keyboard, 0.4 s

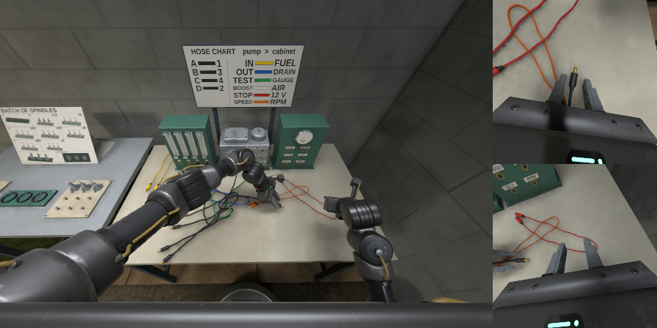R 342 577 324, 18 76 62, 98 -8 -18, 33. L 141 683 376, 55 82 -19, -31 -1 -95, 31. Base. Head 0 48. Camera 718, 0 74 67, 100 0 0

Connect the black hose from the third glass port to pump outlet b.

L> d1 f14
